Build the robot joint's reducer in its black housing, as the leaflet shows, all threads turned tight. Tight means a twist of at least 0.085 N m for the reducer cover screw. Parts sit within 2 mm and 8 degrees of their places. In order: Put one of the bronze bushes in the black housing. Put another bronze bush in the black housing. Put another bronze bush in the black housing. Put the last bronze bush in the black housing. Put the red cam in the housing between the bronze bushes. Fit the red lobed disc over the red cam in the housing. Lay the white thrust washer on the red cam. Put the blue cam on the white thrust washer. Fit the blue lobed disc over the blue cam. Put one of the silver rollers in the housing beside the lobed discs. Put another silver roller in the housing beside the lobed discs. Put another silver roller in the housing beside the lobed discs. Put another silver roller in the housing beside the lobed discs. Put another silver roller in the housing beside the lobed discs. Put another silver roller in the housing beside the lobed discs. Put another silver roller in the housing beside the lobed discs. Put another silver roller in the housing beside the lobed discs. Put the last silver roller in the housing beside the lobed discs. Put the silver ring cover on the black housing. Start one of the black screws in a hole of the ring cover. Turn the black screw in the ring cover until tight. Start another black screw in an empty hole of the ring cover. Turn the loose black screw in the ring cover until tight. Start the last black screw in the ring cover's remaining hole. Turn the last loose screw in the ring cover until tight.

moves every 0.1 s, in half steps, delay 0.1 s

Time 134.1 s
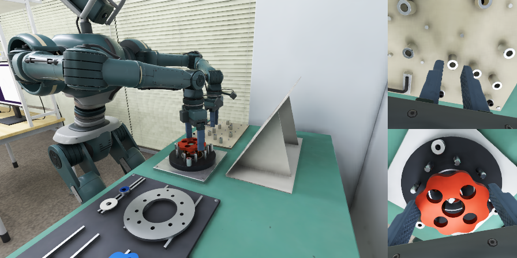C521 R497579416500600499538499408092e440511369 L520585479500600500453500412024e500515550

R498512500
R500510500
R500510500
R500512500
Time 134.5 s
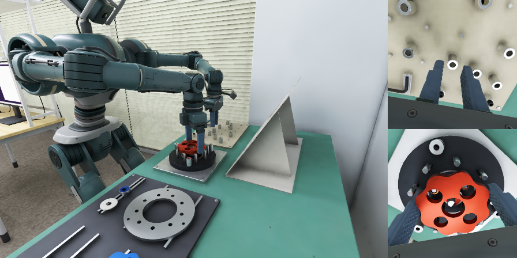C521 R497582416500600499538499408092e440512369 L520585479500600500453500412024e500515550

R500512500
R500512500
R500512500
R500510500
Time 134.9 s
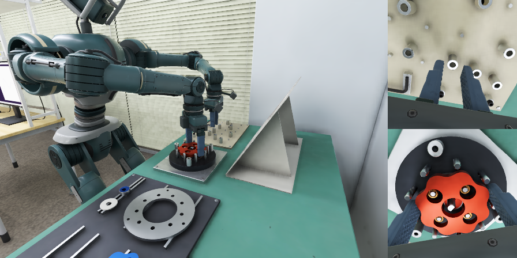C521 R497584416500600499538499408092e440513370 L520585479500600500453500412024e500515550

R500510500
R500510500
R500512500
R500512500
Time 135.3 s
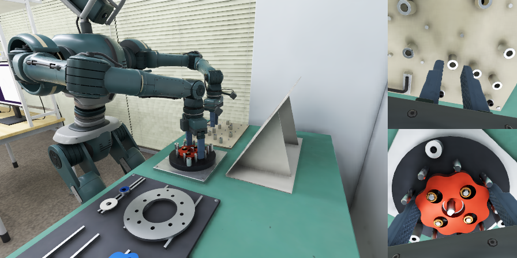C521 R497587416500600499538499408092e440515370 L520585479500600500453500412024e500515550

R500508500
hold
R500500500
hold
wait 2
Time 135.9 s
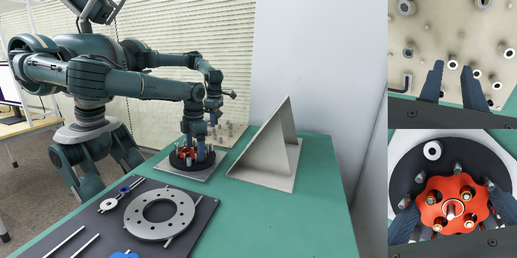C521 R497589416500600499538499408092e440516370 L520585479500600500453500412024e500515550

R498500502
hold
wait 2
R500500500500500500510
R500500500500500500507
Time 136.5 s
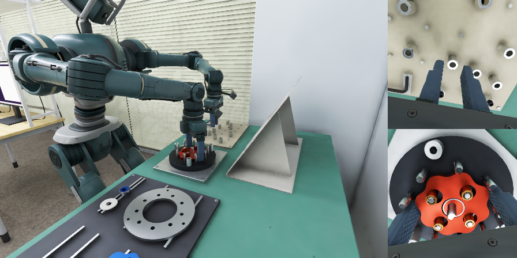C521 R497589416500600499538499408092e440516370 L520585479500600500453500412024e500515550

hold
hold
R500486500
R500454500
R488436488500500500496
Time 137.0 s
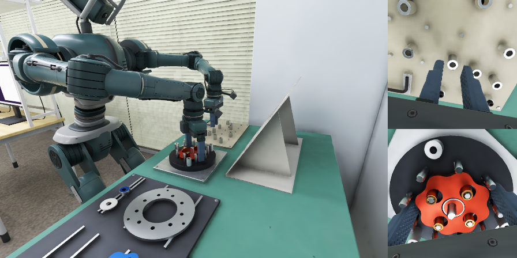C521 R497588416500600499538499408099e440515370 L520585479500600500453500412024e500515550

R460446459500498500500
R437470432500496500493
R425488420500492500500
R419498417502492502493
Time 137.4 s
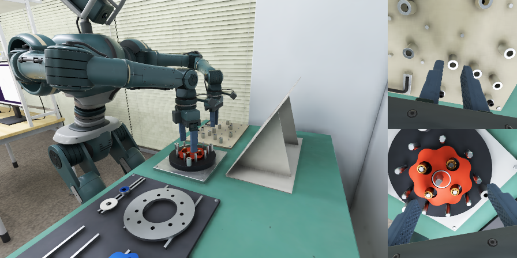C521 R490577409501600499540499408088e433509361 L520585479500600500453500412024e500515550

R417500415502492502500
R418500413500492500493
R417502415500490500500e396492445
R417502415500492502493e396492456
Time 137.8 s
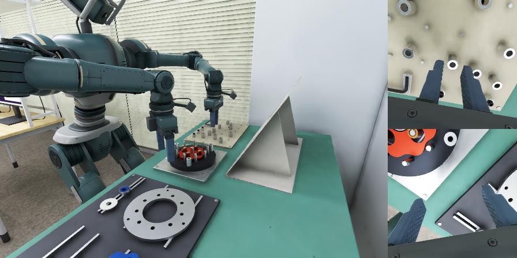C521 R475577394501600500544499410076e414508346 L520585479500600500453500412024e500515550

R417500415500492502500e389496462
R417500415500492502494e389500473
R419502417502492500500e384504480
R426510422502494500500e394508490
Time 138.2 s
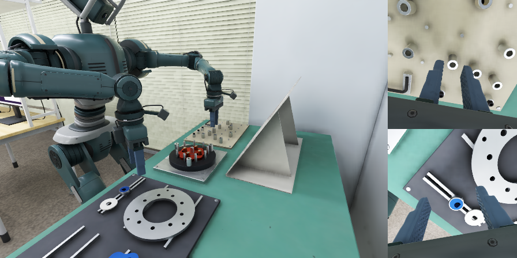C521 R458577376501600499550499413062e390507338 L520585479500600500453500412024e500515550

R440530437500496500500e419510496
R460546459e455512500
R481540479
R493528493
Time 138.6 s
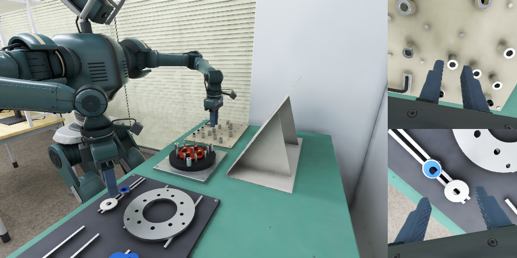C521 R443582360501600500554500416060e373509337 L519585479500600500453500412024e500515550

R498514500
R502504500
hold
hold
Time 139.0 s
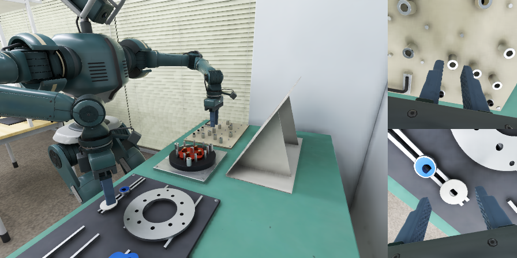C521 R442586359501600500553499415060e373510337 L520585479500600500453500412024e500515550

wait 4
R498516498500498500490
R497532495
R497534495
R498522498
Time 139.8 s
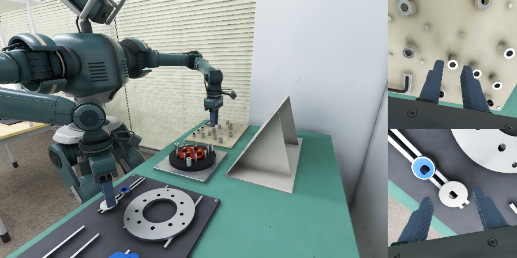C521 R442589359500600500554500416050e373511337 L519585479500600500453500412024e500515550

R500512500
hold
hold
R500500500500500500480
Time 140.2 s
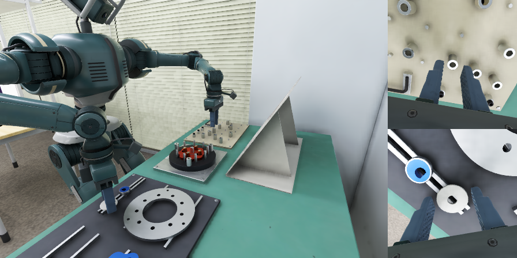C521 R442592359500600500554500416050e374512337 L520585479500600500453500412024e500515550

hold
hold
hold
hold
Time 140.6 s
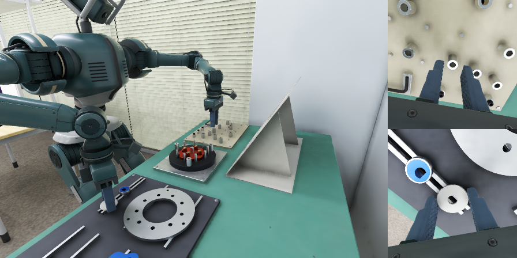C521 R442592359500600500554500416041e374512337 L520585479500600500453500412024e500515550

hold
R500478500
R504452503
R517434519500502500500
R536432541500504502500
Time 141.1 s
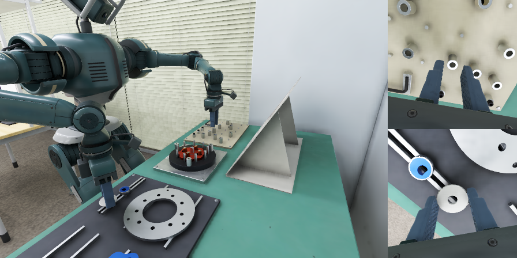C521 R442588359501600500554499416040e373511337 L520585479500600500453500412024e500515550

R558454565500506502500
R572482577500508500500e602488510
R577498584498512500500
R579500585498512498500
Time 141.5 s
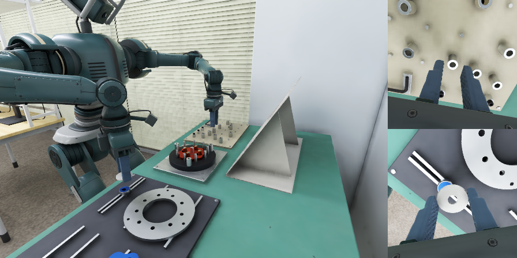C521 R453578371500600500551500414040e387508337 L519585479500600500453500412024e500515550

R576500586500512498500
R579500585500512498500
R579500585500512498500
R579500585500512498500e598502558
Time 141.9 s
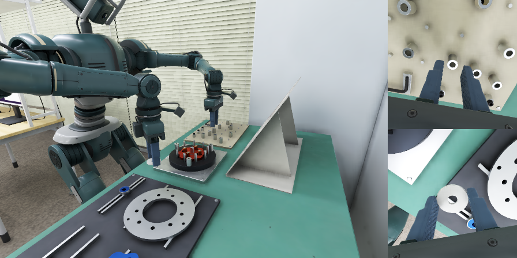C521 R469578388501600499542499409040e410508344 L519585479500600500453500412024e500515550

R579500585498512498500e592498565
R577500584498512498500
R570500577500510498500
R560502563500508498500
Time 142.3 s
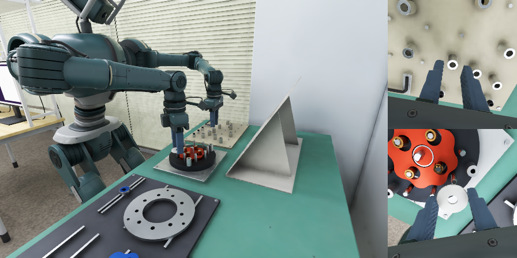C521 R485578406501600498534498406040e430509358 L519585479500600500453500412024e500515550

R540510541
R522516524
R509512508
hold
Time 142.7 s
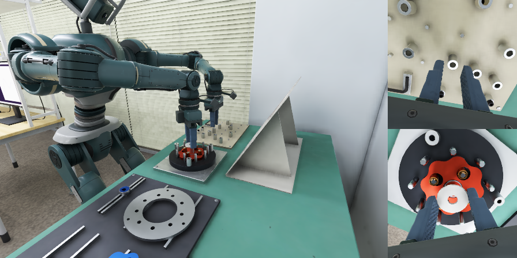C521 R494579416501600498531498405040e438511367 L520585479500600500453500412024e500515550

hold
hold
R500500500
R500502500502502502500
R500506500
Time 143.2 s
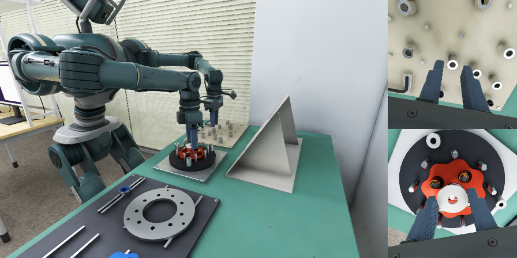C521 R495580416502600498531498405040e439511368 L520585479500600500453500412024e500515550

R500510500502500502500
R500512500
R500512500
R500512500
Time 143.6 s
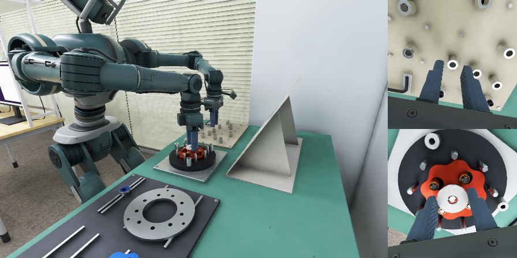C521 R495582416500600499530499405040e439513368 L520585479500600500453500412024e500515550

R500512500
R500512498
R500512498
R500512500
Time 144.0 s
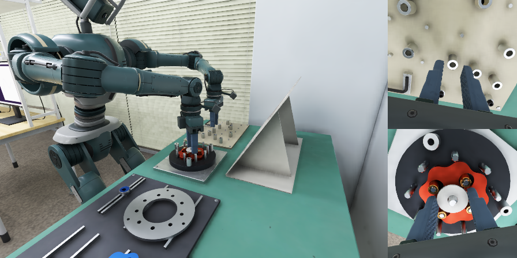C521 R495585416500600499531499405040e439514368 L520585479500600500453500412024e500515550

R500508500
R500504500
hold
hold
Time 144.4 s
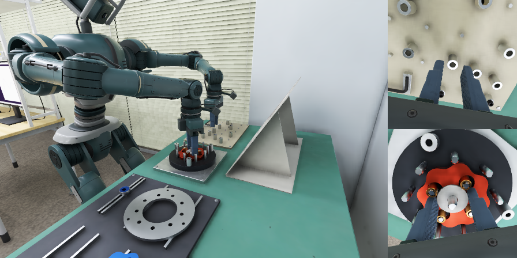C521 R495586416500600499531499405040e439515368 L519585479500600500453500412024e500515550

R500500500500500500510
R500500500500500500507
hold
hold
R500492500
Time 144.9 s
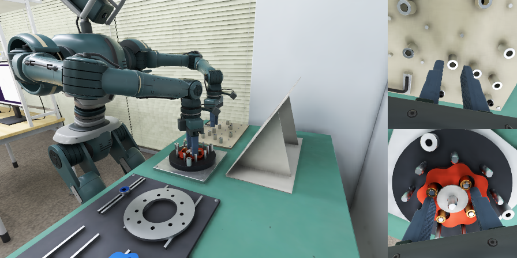C521 R495586416500600499531499405047e439515368 L520585479500600500453500412024e500515550

R500470500
R491452492
R465454468
R439468443
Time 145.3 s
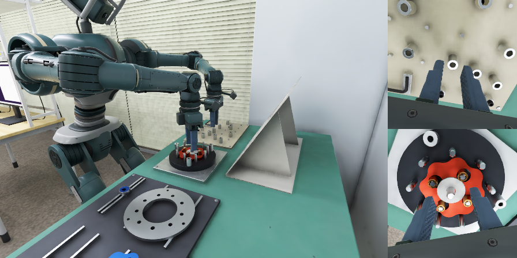C521 R493580415500600499531499405047e438512367 L520585479500600500453500412024e500515550

R424484426
R418496421
R417502419500498502500
R417500419e403492439
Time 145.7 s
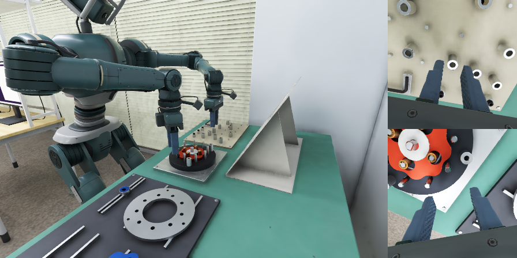C521 R478577400501600499531499405047e424509353 L520585479500600500453500412024e500515550

R416500421e398490446
R416502421502498500500e390496453
R416504421e387500462
R422508424
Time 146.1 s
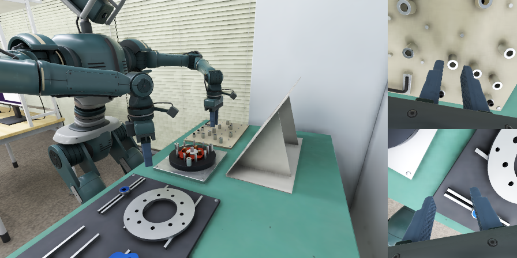C521 R461577383501600500532500405047e403508341 L520585479500600500453500412024e500515550

R435526440
R457542458
R477542478
R492532490
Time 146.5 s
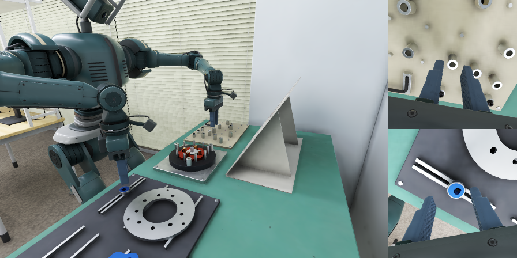C521 R449583372501600500532500405047e384510337 L519585479500600500453500412024e500515550

hold
hold
R502500500
hold
R500504500500500500492
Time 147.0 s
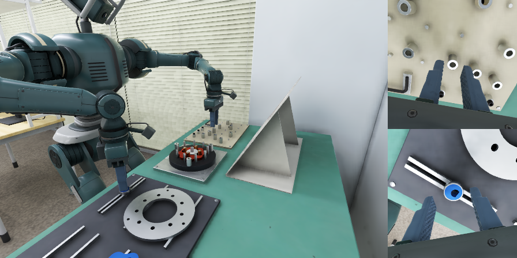C521 R448586371500600500532500405047e383511337 L520585479500600500453500412024e500515550

R498514498500502500500
R497524495500506500500
R496528497
R498524500
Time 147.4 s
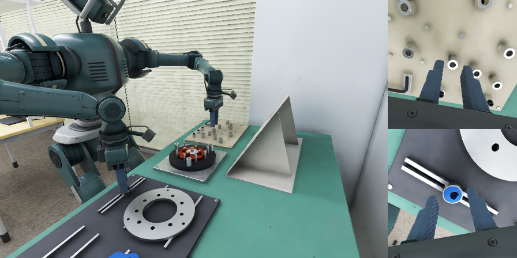C521 R448588371500600500531500405039e384512337 L520585479500600500453500412024e500515550

R500514500
R500506500
hold
R500500500500500500480
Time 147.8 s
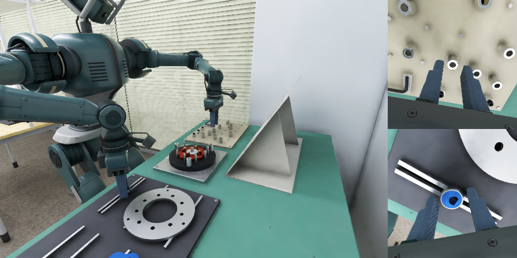C521 R448592371500600500530500405039e384513337 L520585479500600500453500412024e500515550

hold
hold
hold
hold
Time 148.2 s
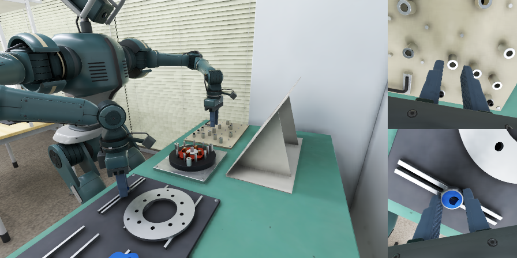C521 R448592370500600500530500405029e384514337 L520585479500600500453500412024e500515550

hold
R500478500
R504452503
R519432520e518472501
R538430537e548470506 Le500498502
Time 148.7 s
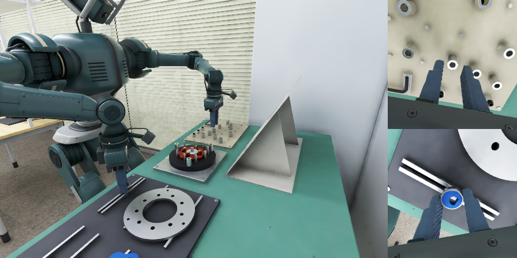C521 R448587371501600500530500405029e383512337 L520585479500600500453500412024e500515550

R559454559e581480514
R575482572e603494524
R584496579e616500536
R583500581
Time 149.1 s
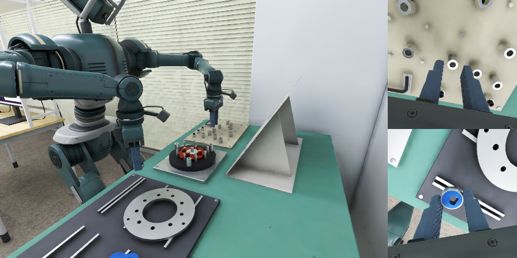C521 R459577382500600500530500405029e398508340 L519585479500600500453500412024e500515550

R581500581
R581498581
R581500581
R580502579
